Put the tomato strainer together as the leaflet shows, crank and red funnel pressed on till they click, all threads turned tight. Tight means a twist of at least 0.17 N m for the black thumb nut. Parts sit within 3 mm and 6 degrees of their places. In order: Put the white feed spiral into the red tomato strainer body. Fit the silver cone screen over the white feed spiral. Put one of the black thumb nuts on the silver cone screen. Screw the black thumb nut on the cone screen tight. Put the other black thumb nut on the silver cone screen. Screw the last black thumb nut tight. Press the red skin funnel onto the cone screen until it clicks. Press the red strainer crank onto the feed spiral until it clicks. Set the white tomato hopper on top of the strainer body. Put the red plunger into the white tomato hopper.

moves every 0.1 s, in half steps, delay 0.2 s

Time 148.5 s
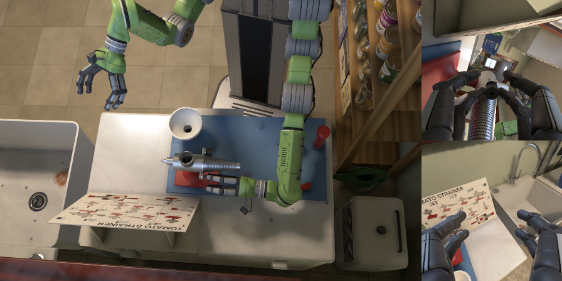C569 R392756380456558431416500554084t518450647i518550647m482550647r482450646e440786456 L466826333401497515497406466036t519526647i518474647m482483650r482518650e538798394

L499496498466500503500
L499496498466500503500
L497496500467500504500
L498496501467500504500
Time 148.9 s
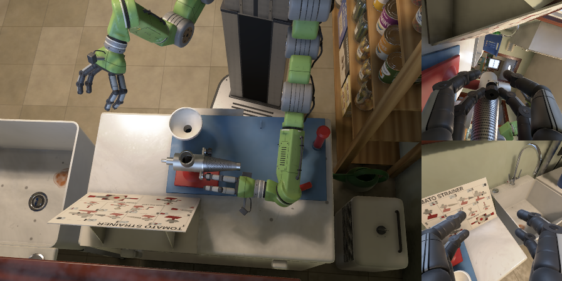C569 R392756380456558431416500554084t518450647i518550647m482550647r482450646e440786456 L466825333401499515498402481036t519526647i518474647m482484649r482518650e538798395

L498496501466500503500
L498496501466500503500
L498496501466500503500
L498496501467498504500
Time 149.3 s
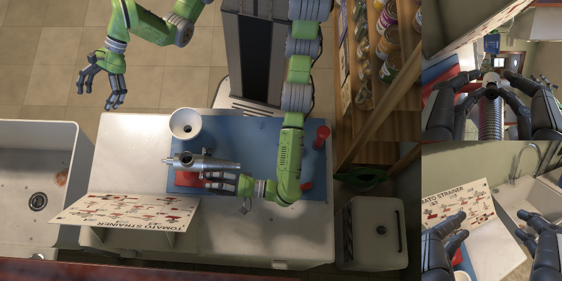C569 R392756380456558431416500554084t518450647i518550647m482550647r482450646e440786456 L466824333401500515501400505036t519526647i518474647m482484649r482518650e538799396

L500496503467498504500
L500496503469500503500
L498498501479500502500
hold
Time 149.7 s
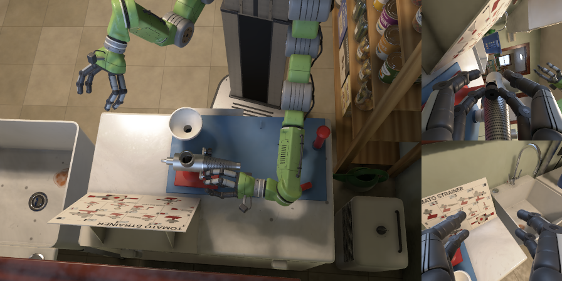C569 R392756380456558431416500554084t518450647i518550647m482550647r482450646e440786456 L466823333401501514503404529036t519526647i518474647m482484649r482518650e538801397

hold
Lm500509497r500490497
Lm500503499r500497499
Lt500501500m500499500r500501500
Lt500502500i500498500m500499500r500501500
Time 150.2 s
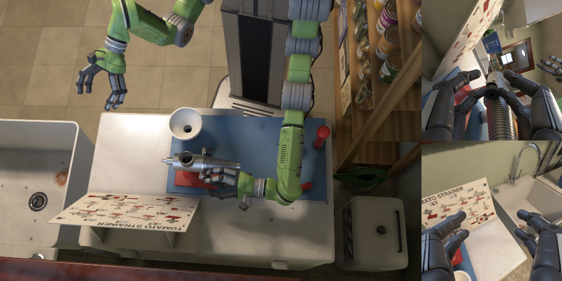C569 R392756380456558431416500554084t518450647i518550647m482550647r482450646e440786456 L466823333401502514504407537036t519526647i518474647m482483650r482519650e538801398

Lt500503500i500497500m500498500r500501500
Lt500502500i500498500r500501500
Lt500499500i500501500
Lt500497500i500503500m500499500
Lt500496500i500504500m500499499r500501499
Lt500496500i500504500m500496498r500503498
L501500502502500499500m500495498r500504497
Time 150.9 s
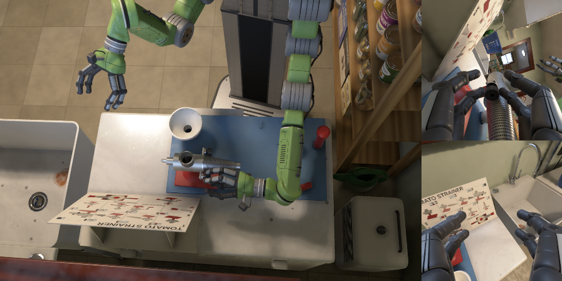C569 R392756380456558431416500554084t518450647i518550647m482550647r482450646e440786456 L466823333401501514504407537037t519526647i518474647m482481650r482521650e538801398

L500502503513504497500r500503498
L498502504523506493500m500498499r500501499
L499490514517506496500m500500499
L501478523
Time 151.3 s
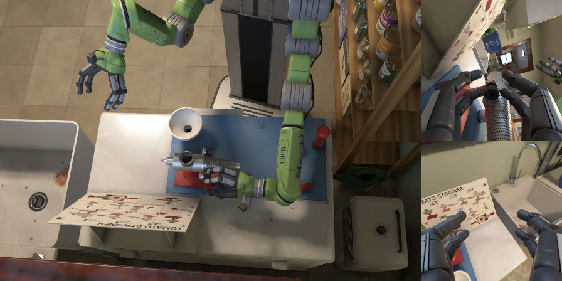C569 R392756380456558431416500554084t518450647i518550647m482550647r482450646e440786456 L466823333401502516503405532030t519523647i518477647m482477647r482524647e538800397

L502484514502500499500
L500494500
L498500488m500508499
L499498483m500509499
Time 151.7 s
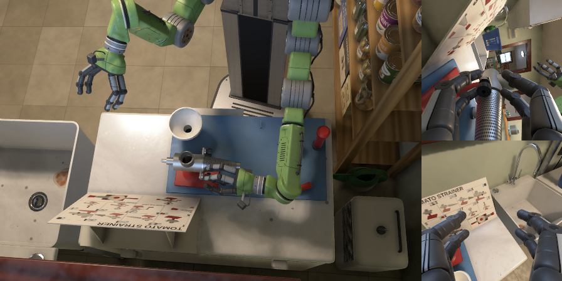C569 R392756380456558431416500554084t518450647i518550647m482550647r482450646e440786456 L466820336402503517501403526030t519523647i518477647m482470648r482524647e538800399

L499492483m500510498
L500488487m500511498
L499486490m500512497
L499484490m500513497
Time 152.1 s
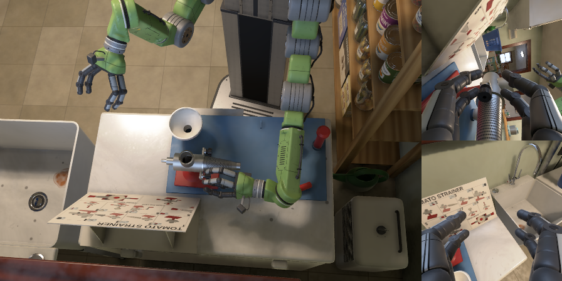C569 R392756380456558431416500554084t518450647i518550647m482550647r482450646e440786456 L465819333402503518502403526030t519523647i518477647m482471648r482524647e538799396

L498498486m500514497
L499520483m500513497
L500540484m500507498
L500548487500500500500m500496501
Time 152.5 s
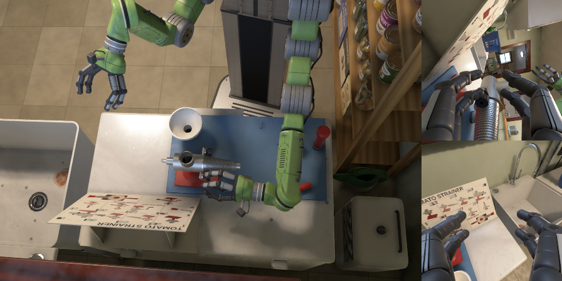C569 R392756380456558431416500554084t518450647i518550647m482550647r482450646e440786456 L465818329402503518502404526030t519523647i518477647m482482646r482524647e537797393

L500540497m500493502
L500526506m500493502
L502512514
L503500519m500498500r500499499
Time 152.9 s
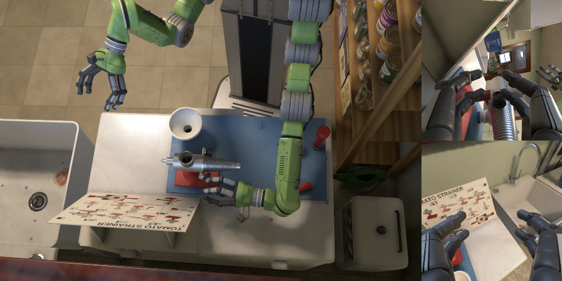C569 R392756380456558431416500554084t518450647i518550647m482550647r482450646e440786456 L465826327402502518502403526030t519523647i518477647m482479646r482524647e537796387

L502498521
L501498523
L502502524
R501500504 L502506524r500495499
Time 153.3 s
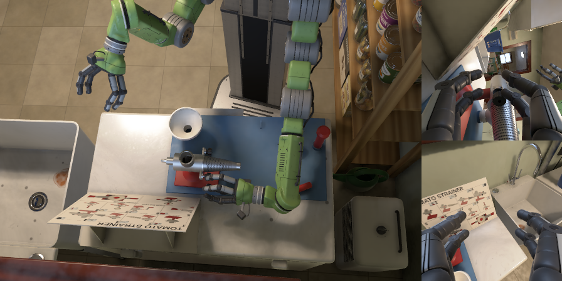C569 R392756380456558431416500554084t518450647i518550647m482550647r482450646e440786456 L465826329402503517502403526030t519523647i518477647m482477646r482526647e537797390

L502510521r500494499
L501510517r500492499
L502496514r500491498
L500478513r500490498
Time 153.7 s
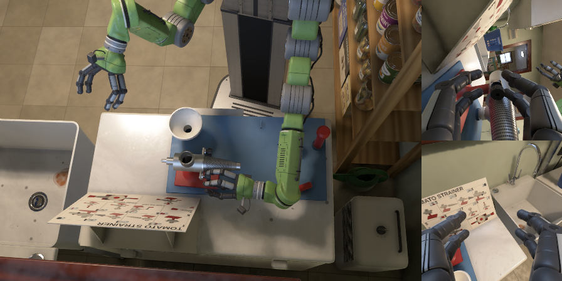C569 R392756380456558431416500554084t518450647i518550647m482550647r482450646e440786456 L465826333402503517502403526030t519523647i518477647m482477646r482529647e537799394

L502466514r500491498
L502466514r500498500
L501482504r500502501
L499496493r500504501
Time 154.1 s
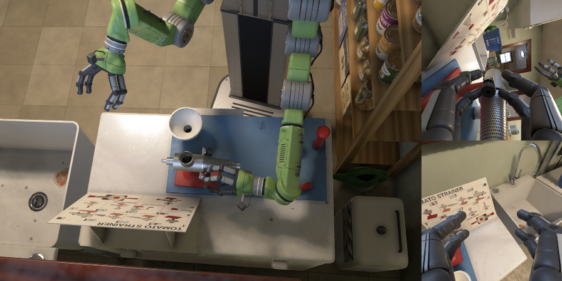C569 R392756380456558431416500554084t518450647i518550647m482550647r482450646e440786456 L466821336402503517501403526030t519523647i518477647m482473647r482519646e538800399

L498500486m500507499
L499498483m500509498
L498492486m500509498
L498488488m500510498
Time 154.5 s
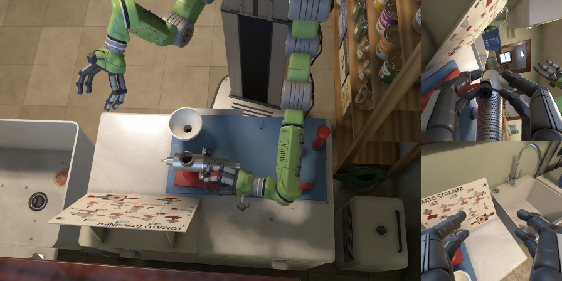C569 R392756380456558431416500554084t518450647i518550647m482550647r482450646e440786456 L466820334402503518502403526030t519523647i518477647m482471647r482522646e538799397

L499484490m500512498
L499484490m500513497
L500498487m500514497
L499520483m500513497
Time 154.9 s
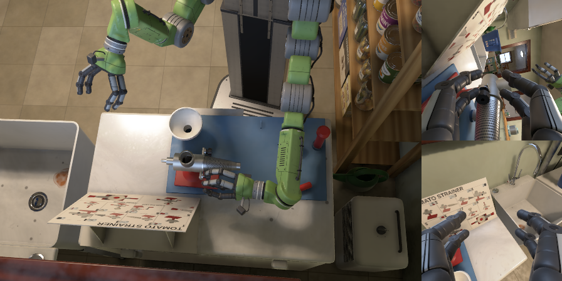C569 R392756380456558431416500554084t518450647i518550647m482550647r482450646e440786456 L465818331402503518502404526030t519523647i518477647m482472648r482523646e538798394

L499538483
L500548487m500497501
L500540497m500493502
L500526506m500492502
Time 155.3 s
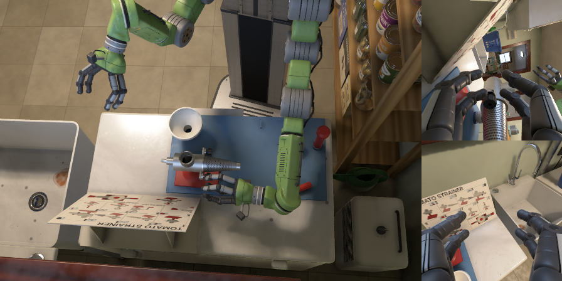C569 R392756380456558431416500554084t518450647i518550647m482550647r482450646e440786456 L465822328402502518503404526030t519523647i518477647m482485645r482523646e537796389

L502512514
L503502519
L504498520
L502500524
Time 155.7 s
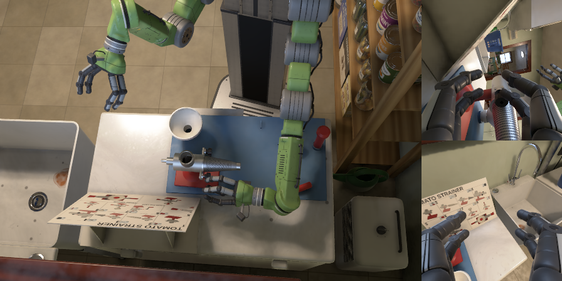C569 R392756380456558431416500554084t518450647i518550647m482550647r482450646e440786456 L465826328402503517502403526030t519523647i518477647m482478647r482522646e537796388

L502502527
L501506526
L501510520r500494499
L502510514r500493499
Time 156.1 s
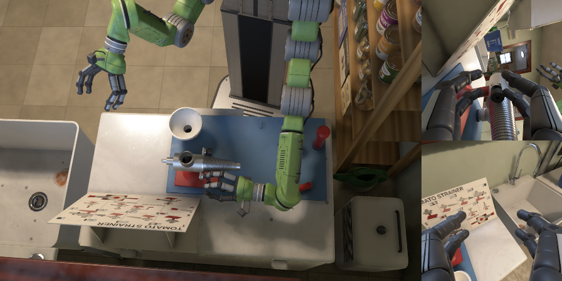C569 R392756380456558431416500554084t518450647i518550647m482550647r482450646e440786456 L465825332402503517502403526030t519523647i518477647m482477647r482528647e537798392

L502496514r500491499
L500480513r500490498
L501480510r500491498
L501490504r500498499
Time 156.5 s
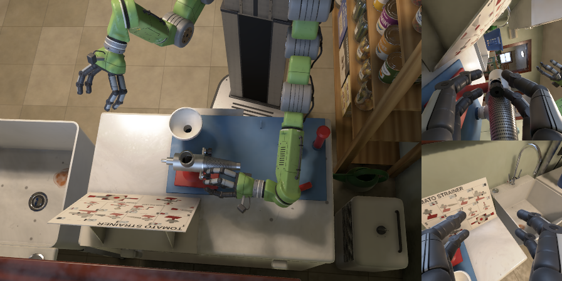C569 R392756380456558431416500554084t518450647i518550647m482550647r482450646e440786456 L466825335402503518502403526030t519523647i518477647m482477647r482524647e538800396

Lr500502501
Lr500504501
L501500502
L502488509501500502500
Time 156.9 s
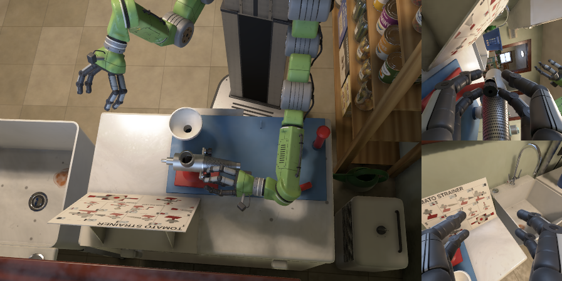C569 R392756380456558431416500554084t518450647i518550647m482550647r482450646e440786456 L466823335402503518502403526030t519523647i518477647m482477647r482521646e538800397

L503478513
L502486506
L500496494m500504499
L498500486
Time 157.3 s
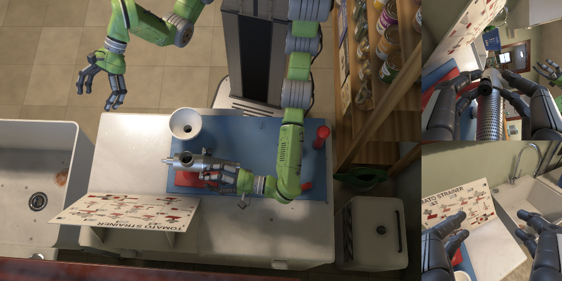C569 R392756380456558431416500554084t518450647i518550647m482550647r482450646e440786456 L466820336402502518502403526030t519523647i518477647m482472648r482523647e538800399

L499498483m500508498
L499492483m500508498
L500488487m500510498
L499484490m500511498
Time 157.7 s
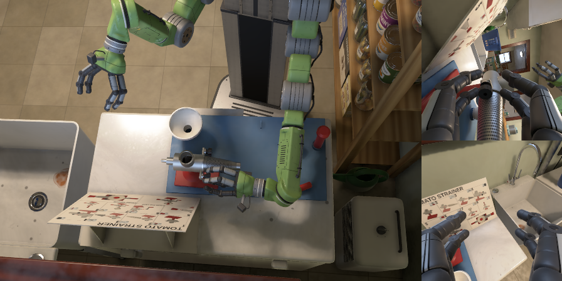C569 R392756380456558431416500554084t518450647i518550647m482550647r482450646e440786456 L466820334402502518503403525030t519523647i518477647m482472648r482523647e538799396

L499484490m500512497
L500498487m500514497
L499520483m500513497
L499540483
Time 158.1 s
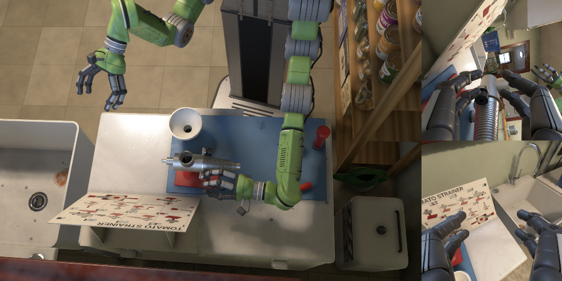C569 R392756380456558431416500554084t518450647i518550647m482550647r482450646e440786456 L465817330402502518503403526030t519523647i518477647m482475647r482523647e538797394

L500548487m500498501
L500540497m500494502
L500526506m500493502
L502512514
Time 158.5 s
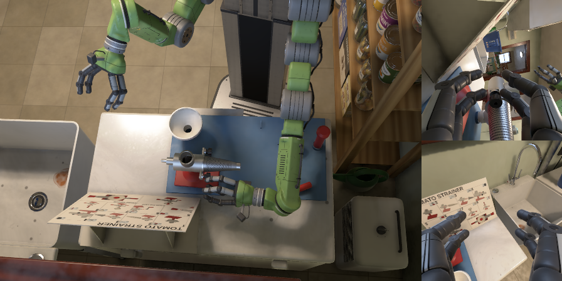C569 R392756380456558431416500554084t518450647i518550647m482550647r482450646e440786456 L465825327402502518503403525030t519523647i518477647m482483646r482523647e537796387

L503502519
L502498521m500499500
L502498524
L502502527
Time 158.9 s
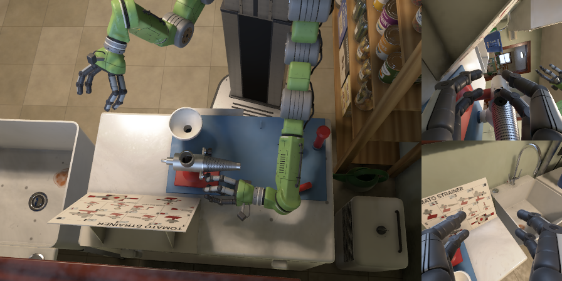C569 R392756380456558431416500554084t518450647i518550647m482550647r482450646e440786456 L465826328401502517503403525030t519523647i518477647m482478647r482523647e537797389

L502506527r500496499
L502510521r500494499
L500510516r500492498
L500496513r500491498
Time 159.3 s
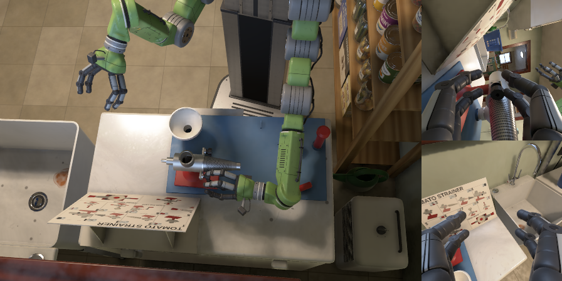C569 R392756380456558431416500554084t518450647i518550647m482550647r482450646e440786456 L466826333402502517502403525030t519523647i518477647m482477647r482528648e537799393

L500478513r500490498
L502468514r500491498
L502466514r500498500
L501482504r500503501
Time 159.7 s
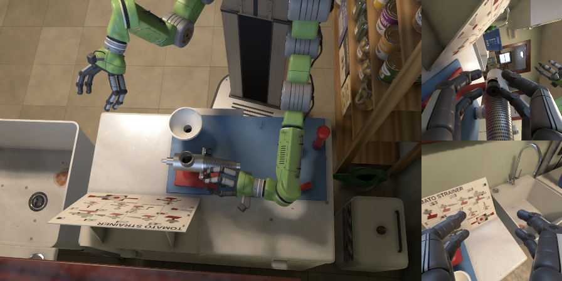C569 R392756380456558431416500554084t518450647i518550647m482550647r482450646e440786456 L466823335402502518502403525030t519523647i518477647m482477647r482521646e538800397

L499496493
L498500486m500507498
L499498483m500508498
L498492486m500508498r500501500
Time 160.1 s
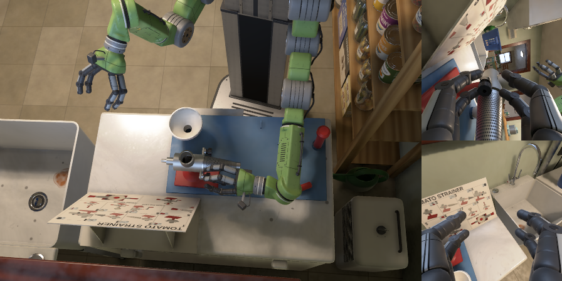C569 R392756380456558431416500554084t518450647i518550647m482550647r482450646e440786456 L466821335402502518502403525030t519523647i518477647m482472648r482522647e538800398

L500488487m500510498
L499484490
L499484490m500512497
L500500487m500513497
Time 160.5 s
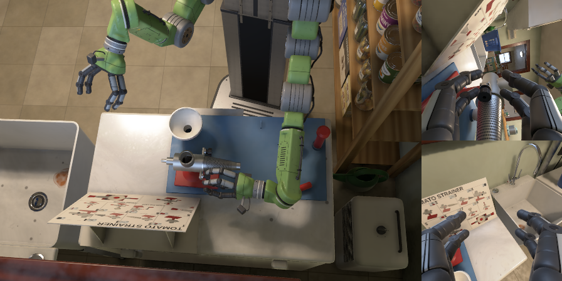C569 R392756380456558431416500554084t518450647i518550647m482550647r482450646e440786456 L465819332402502518502403525030t519523647i518477647m482471648r482523647e538798395

L499520483m500513497
L499538483
L500546487m500498501
L500540497m500494502
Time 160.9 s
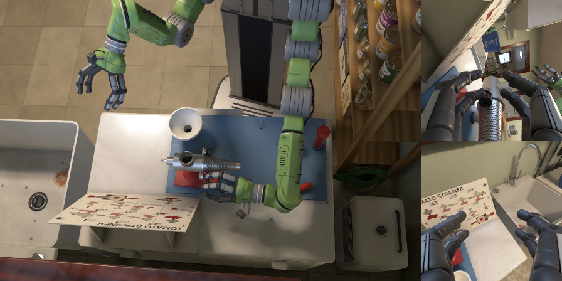C569 R392756380456558431416500554084t518450647i518550647m482550647r482450646e440786456 L465820328402502518503403526030t519523647i518477647m482483645r482523647e537796391

L501526507m500493502
L502512514
L503502519
L501498520m500499500
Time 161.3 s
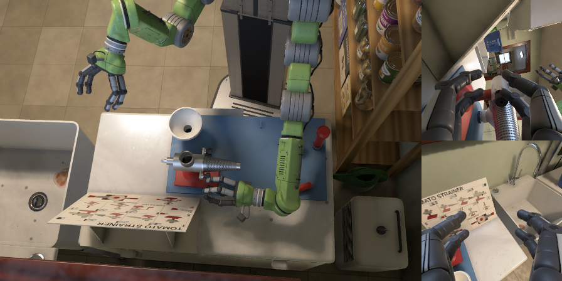C569 R392756380456558431416500554084t518450647i518550647m482550647r482450646e440786456 L465827328402502518503403525030t519523647i518477647m482479647r482523647e537796387

L502500524
L503502526
L502506524r500496499
L501510520r500493499
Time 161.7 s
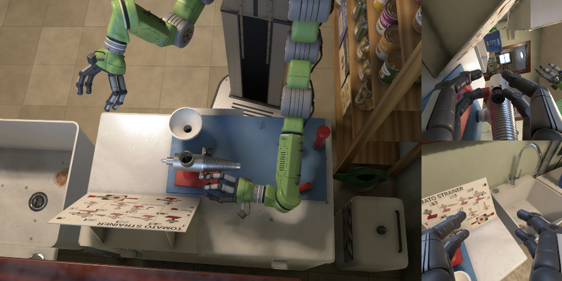C569 R392756380456558431416500554084t518450647i518550647m482550647r482450646e440786456 L466825330402502517502403525030t519523647i518477647m482477647r482528647e537798391

L500510516r500492499
L502496514r500491498
L502478514r500489498
L502468514r500491498
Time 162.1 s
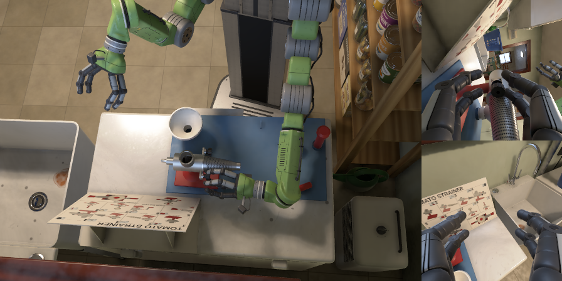C569 R392756380456558431416500554084t518450647i518550647m482550647r482450646e440786456 L466826334402502518502403525030t519523647i518477647m482477647r482528648e538800394

L500468513r500498500
L500482506r500503501
L499494493
L498500486m500507498r500503500
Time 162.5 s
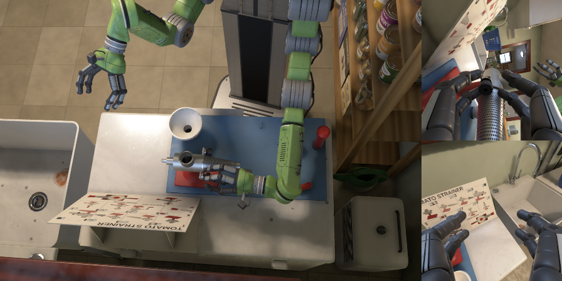C569 R392756380456558431416500554084t518450647i518550647m482550647r482450646e440786456 L466820336402503517502403526030t519523647i518477647m482472648r482519646e538800399

L497498484
L498492486m500509498
L500488487m500510498
L499484490m500511498
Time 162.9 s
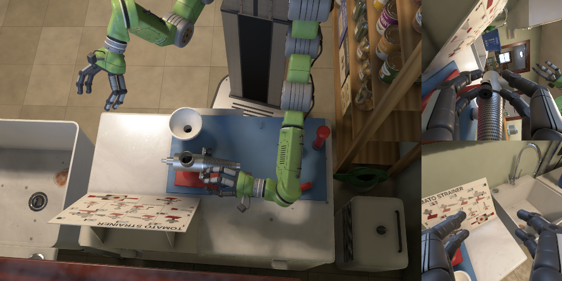C569 R392756380456558431416500554084t518450647i518550647m482550647r482450646e440786456 L466820334402502518502403525030t519523647i518477647m482472647r482523646e538799396

L499484490m500512497
L500500487m500513497
L499520483m500513497
L499538483
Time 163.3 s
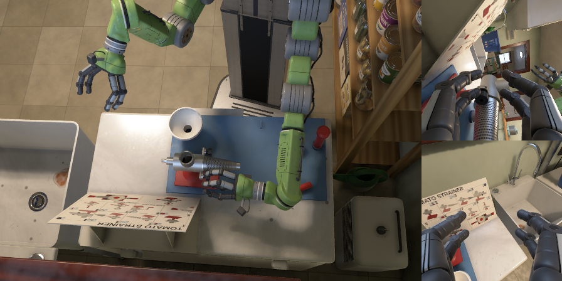C569 R392756380456558431416500554084t518450647i518550647m482550647r482450646e440786456 L465817330402502518503403526030t519523647i518477647m482475647r482523646e538797394

L500546487m500498501
L500540497m500493502
L501528504
L502512514
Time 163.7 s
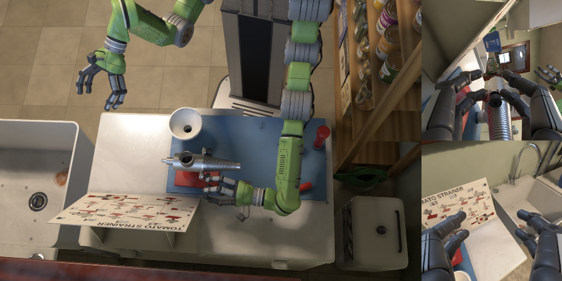C569 R392756380456558431416500554084t518450647i518550647m482550647r482450646e440786456 L465825327402502518503403525030t519523647i518477647m482483645r482523646e537796387

L503500519
L502498521m500499500
L502500524
L502502527
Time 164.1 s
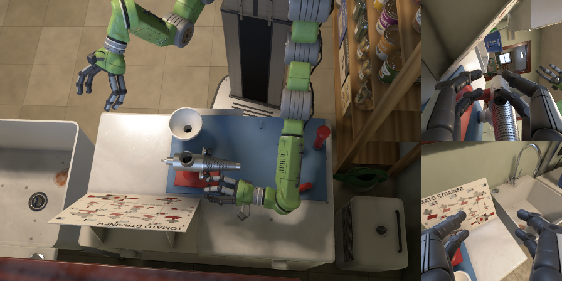C569 R392756380456558431416500554084t518450647i518550647m482550647r482450646e440786456 L465826328402502517503403525030t519523647i518477647m482478646r482523646e537797389

L502506527
L501510520r500494499
L500510516r500493499
L500496513r500491499
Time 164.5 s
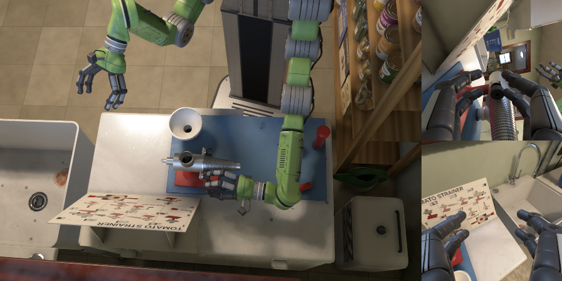C569 R392756380456558431416500554084t518450647i518550647m482550647r482450646e440786456 L466826333402502517502403525030t519523647i518477647m482477646r482528647e537799393

L500482513r500490499
L501480510r500491498
Lr500498499
Lr500502500
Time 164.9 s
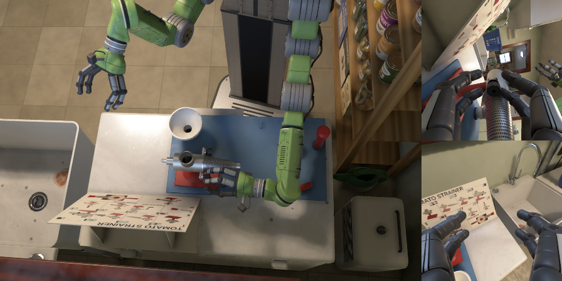C569 R392756380456558431416500554084t518450647i518550647m482550647r482450646e440786456 L466824335402502518502403525030t519523647i518477647m482477646r482521647e538800396

Lr500504501
L501500502
L501488507
L499476511
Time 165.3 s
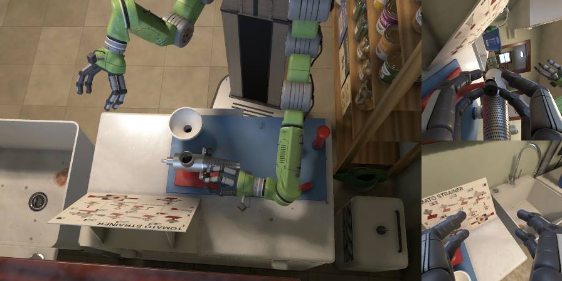C569 R392756380456558431416500554084t518450647i518550647m482550647r482450646e440786456 L466823335402502518502403525030t519523647i518477647m482477646r482522647e538800397

L500484506
L499494496
L497500487500500503500m500507499
L497498484m500508499
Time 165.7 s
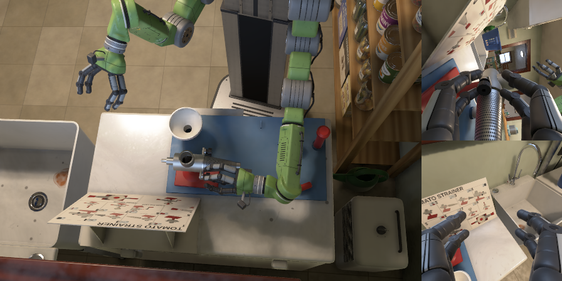C569 R392756380456558431416500554084t518450647i518550647m482550647r482450646e440786456 L466820336402503518502403526030t519523647i518477647m482471647r482523647e538800399

L499492483m500509499
L498488486m500510498
L499484490m500511498
L499484490m500512497
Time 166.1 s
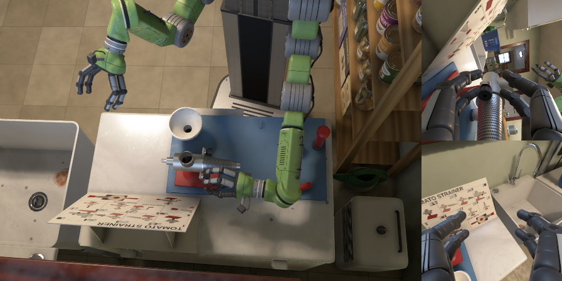C569 R392756380456558431416500554084t518450647i518550647m482550647r482450646e440786456 L465820333402501518503403525030t519523647i518477647m482471648r482523647e538799396

L498500486m500514497
L497520484m500513497
L498538486m500507498
L500546487m500496501
